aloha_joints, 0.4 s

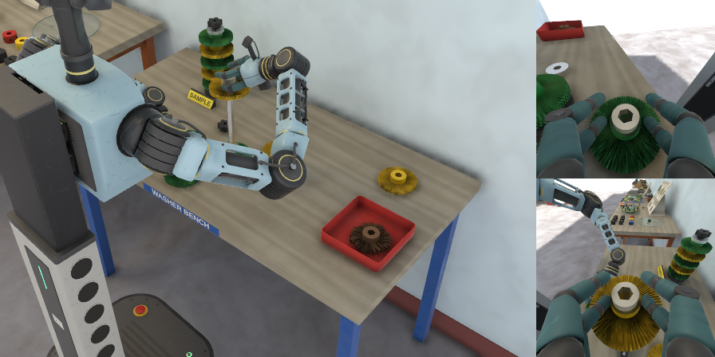R joints 53 32 -43 95 110 -76 37, 469 1 306, -16 88 -45, 98 18 0, 39, tips 19 -27 131, 19 28 131, -19 28 132, -19 -27 131. L joints 49 55 -90 99 135 -47 -14, 333 68 43, -24 -85 -47, -96 27 0, 51, tips 19 34 131, 19 -34 131, -19 -34 131, -19 34 131. Torso joints 674. Base. Camera -528 -1114 1244, 54 53 -66, 69 -72 0
[0.852, 0.964, -1.570, 1.734, 2.362, -0.821, -0.237, 0.46, 0.019, 0.034, 0.131, 0.019, -0.034, 0.131, -0.019, -0.034, 0.131, -0.019, 0.034, 0.131, 0.932, 0.561, -0.744, 1.652, 1.917, -1.328, 0.648, 0.35, 0.019, -0.027, 0.131, 0.019, 0.028, 0.131, -0.019, 0.028, 0.132, -0.019, -0.027, 0.131, 0.674, 0.000, 0.000, 0.000]

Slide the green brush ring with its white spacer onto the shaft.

[0.851, 0.960, -1.572, 1.735, 2.357, -0.813, -0.234, 0.33, 0.019, 0.027, 0.131, 0.019, -0.026, 0.131, -0.019, -0.026, 0.131, -0.019, 0.026, 0.131, 0.862, 0.557, -0.761, 1.638, 1.889, -1.293, 0.576, 0.35, 0.019, -0.027, 0.131, 0.019, 0.028, 0.131, -0.019, 0.022, 0.130, -0.019, -0.022, 0.130, 0.674, 0.000, 0.000, 0.000]
